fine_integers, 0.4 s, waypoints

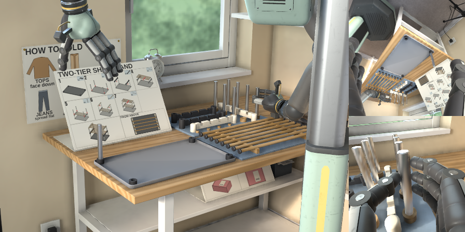R 176 -646 105, 67 -74 0, -74 -67 0, 13, tips 0 -17 146, 23 13 147, 0 13 147, -23 13 147. L 461 362 404, -4 -26 -96, 99 -14 0, 126, tips 0 76 145, 23 -74 147, 0 -74 147, -23 -74 147. Base. Camera -114 1518 666, 28 -92 -29, -96 -29 1
17617,-64649,10452,17273,-7671,17254,1287,0,-1732,14551,2303,1330,14714,0,1325,14726,-2303,1328,14711,46068,36197,40426,22348,19329,-3020,12610,0,7573,14487,2303,-7403,14656,0,-7403,14656,-2303,-7403,14656,0,0,0

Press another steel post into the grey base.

17594,-64672,10545,17275,-7675,17256,0,0,1414,12699,2303,-266,13962,0,-366,13983,-2303,-253,13967,46018,36200,40442,22350,19331,-3011,12610,0,7573,14487,2303,-7403,14656,0,-7403,14656,-2303,-7403,14656,6,-1,0
